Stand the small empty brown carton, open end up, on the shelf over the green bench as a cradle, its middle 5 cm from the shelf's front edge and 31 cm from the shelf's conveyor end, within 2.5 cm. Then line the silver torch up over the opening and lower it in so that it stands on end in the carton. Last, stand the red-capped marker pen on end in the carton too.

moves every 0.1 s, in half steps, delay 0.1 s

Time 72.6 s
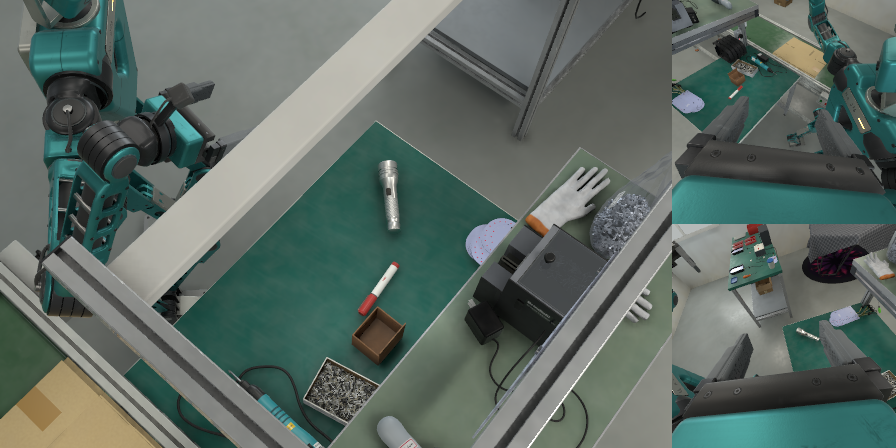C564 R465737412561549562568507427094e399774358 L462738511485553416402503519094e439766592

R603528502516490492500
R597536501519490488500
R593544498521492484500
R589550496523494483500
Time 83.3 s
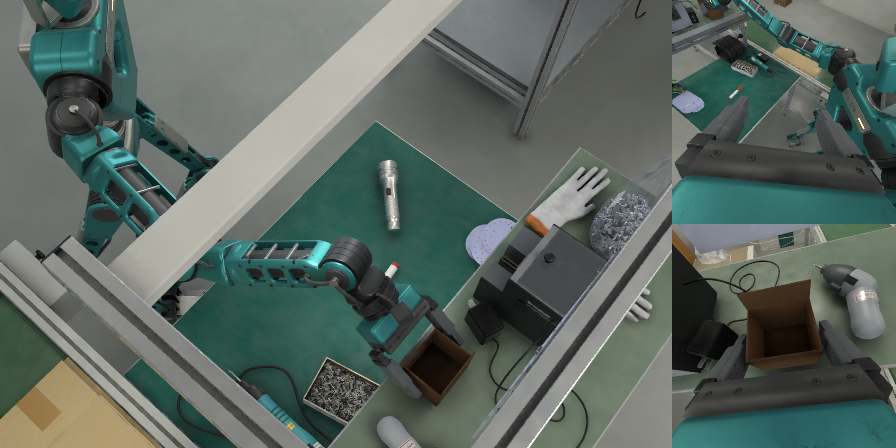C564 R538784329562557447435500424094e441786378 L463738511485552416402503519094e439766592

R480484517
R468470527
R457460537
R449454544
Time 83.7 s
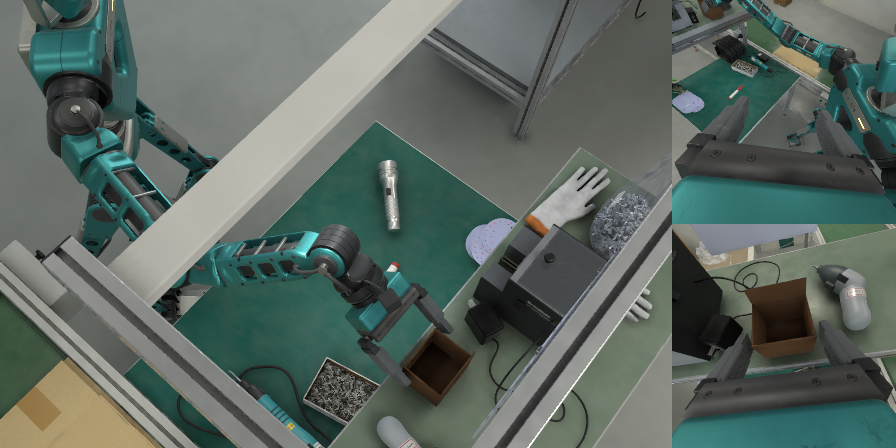C564 R533780333562557447435500424094e438787376 L463738511485552416402503519094e439766592

R446450546
R452454540
R464468530
R480482517
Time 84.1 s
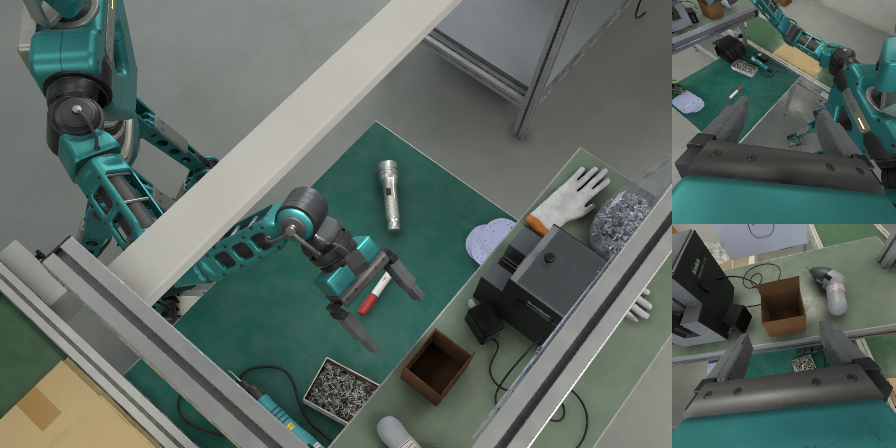C564 R522769343563557447435500424094e432787371 L462738511485552416402503519094e439766592

R492492505
R498498501
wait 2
R500504500e504506502 L500504500
R500518500e504522502 L500518500e500518500
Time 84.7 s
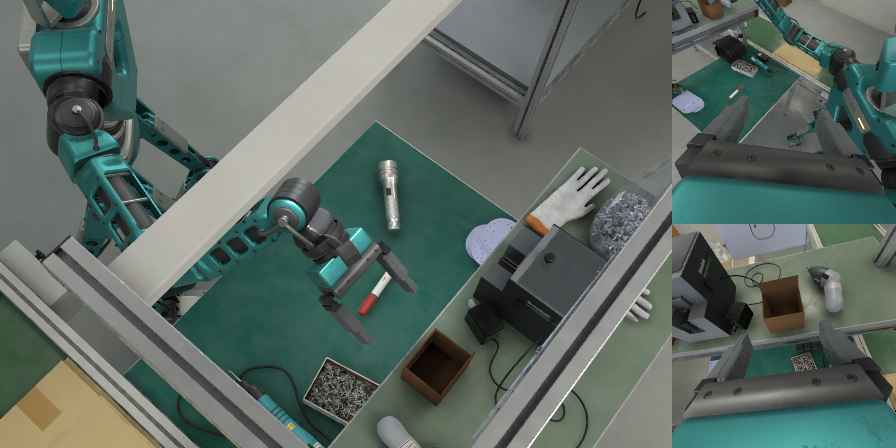C564 R520768344562557447435500424094e432786371 L463738511485552416402503519094e439766592

R500536500e501536502 L500534500e500534500
R500546500e497542499 L500544500e499542503
R500544500e496540498 L500546500e498542504
R500540500e499540498 L500542500e498540501
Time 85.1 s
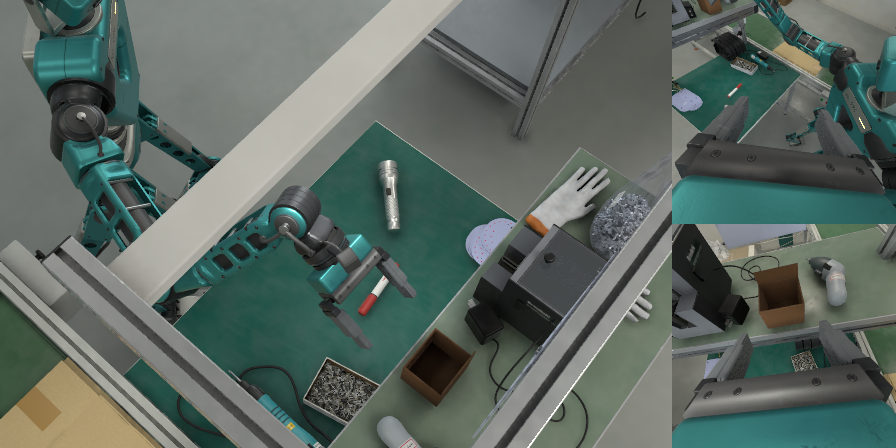C564 R520775344562557447435500424094e432793371 L462745511485553416402503519094e439773592

R500532500e504538502 L500532500e502536496
R500516500e507522503 L500514500e503520493
L500502500e502506496
Le500498500
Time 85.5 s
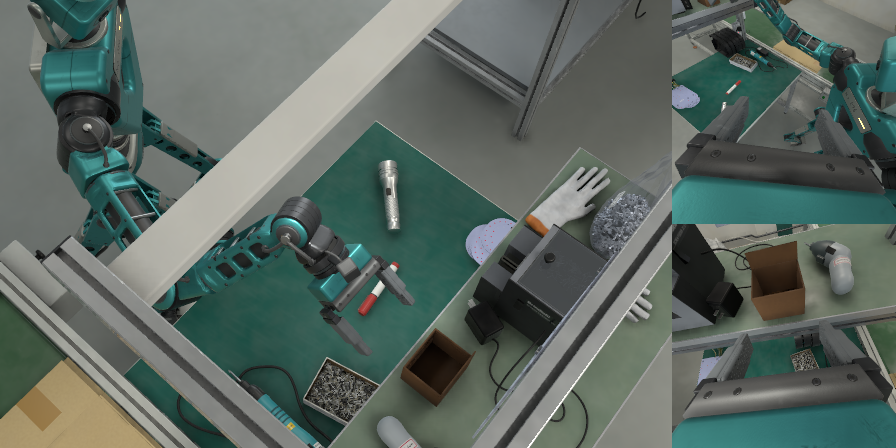C564 R520782344562557447435500424094e432801371 L463752511485552416402503519094e439780592

hold
hold
R484514501497496502497
R466528502495490503500
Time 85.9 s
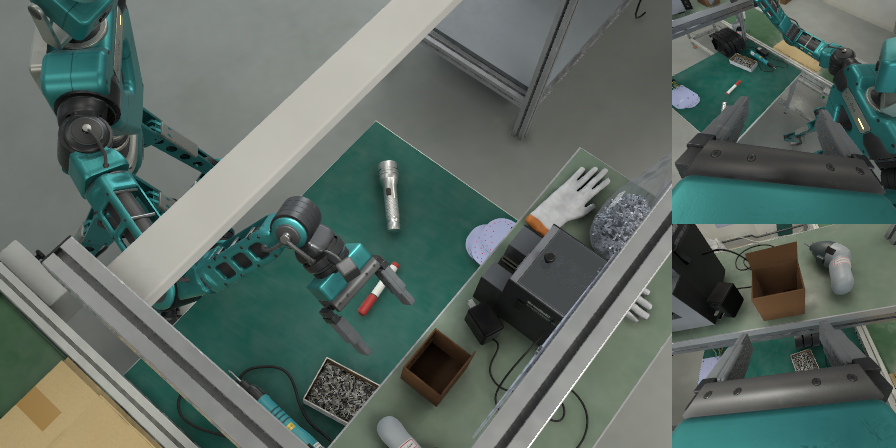C564 R520782344562557447435500424094e432801371 L463752511485553416402503519094e439780592

R454548513502482503500
R449564527511478507497
R453566541522482510500
R461562551531486511497
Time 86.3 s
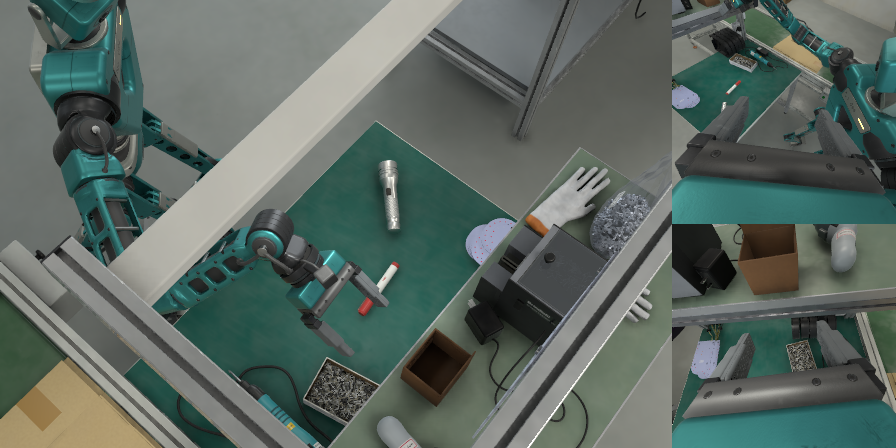C564 R512790346566559453443498418088e416803363 L462752511485552416402503519094e439780592

R467558553532492513500e465496489
R470554554533498515497e483504496
R471552559534502517500
R472550560532504518497
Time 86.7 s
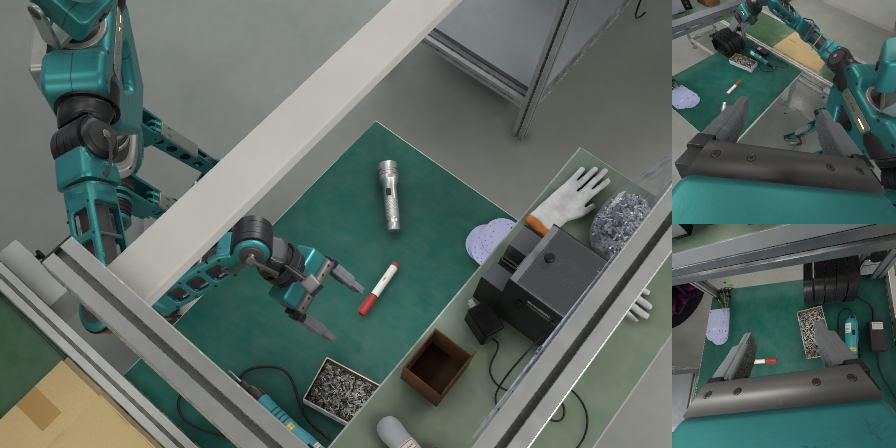C564 R503805359562574475449514415082e407802360 L462752511485552416402503519094e439780592

R475550563531504519500
R480548562531504519497
R484544564531506519500
R491540565531508519497
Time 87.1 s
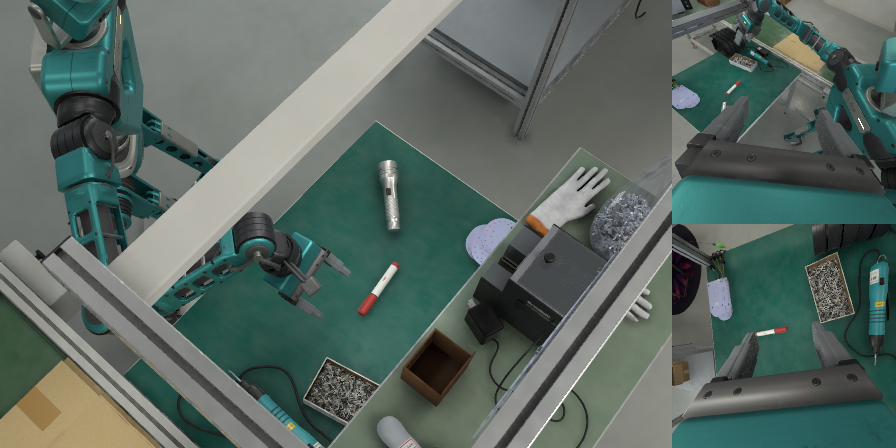C564 R498814371553585490445525421076e408805360 L462752511485552416402503519094e439780592

R499538567529508517500
R508538568529508517497
R514534567528510518500
R521532567529512520497
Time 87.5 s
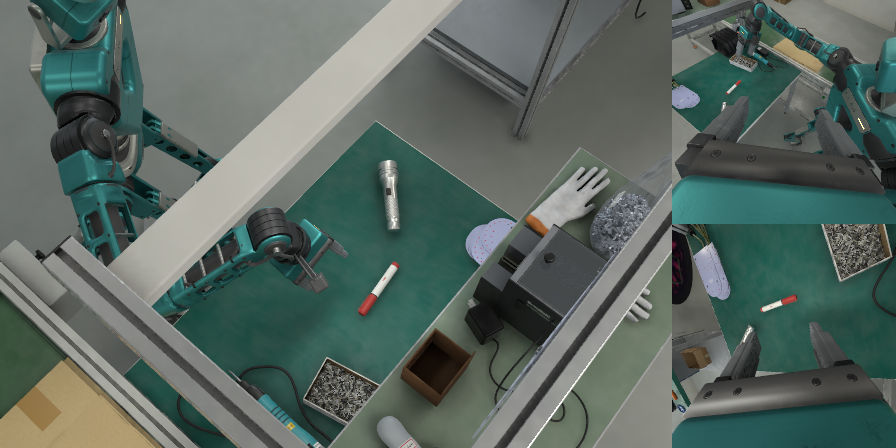C564 R497824388539591511435536433070e415812364 L462752511485553416402503519094e439780592

R529532569527514521500e551516532
R533534571523514521497e552504531
R537534571518516524500e557502538
R543534572514518526497
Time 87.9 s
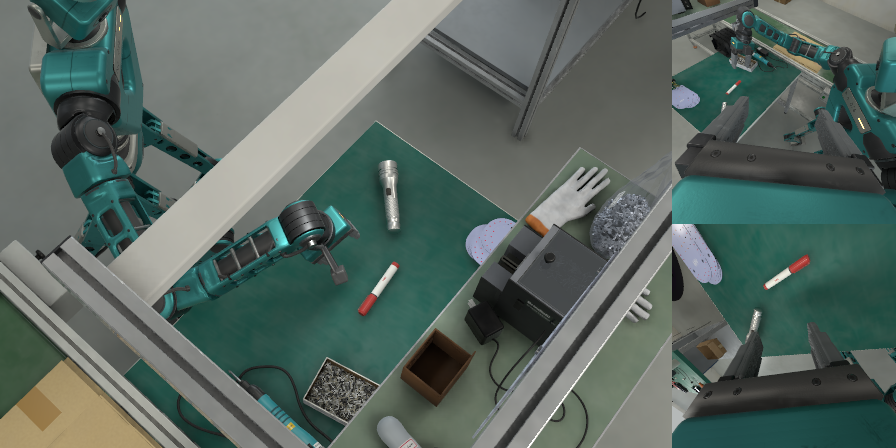C564 R503831403526593526423536447064e426816372 L462752511485553416402503519094e439780592

R546536570510518527500
R546542570505520527497
R550546568500522526500
R553550566495524522500
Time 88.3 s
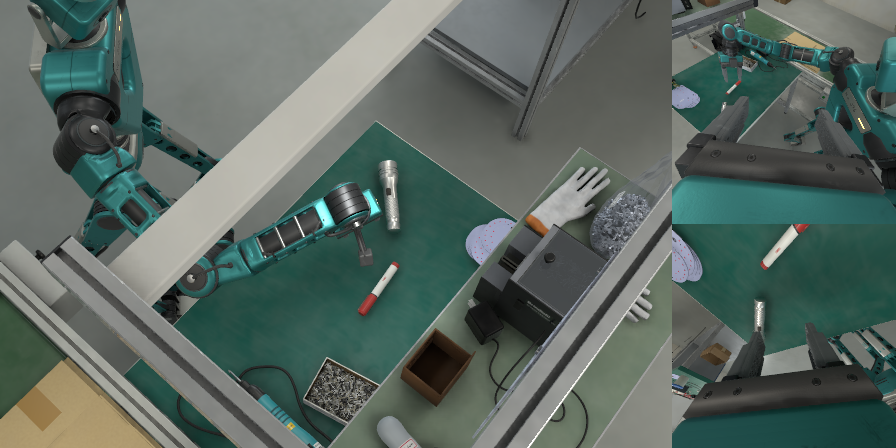C564 R511839417512594531411524460058e442818385 L462752511485553416402503519094e439780592

R555554562491526520500
R555556558491528515500
R549556552489528509500
R542554544487524506497
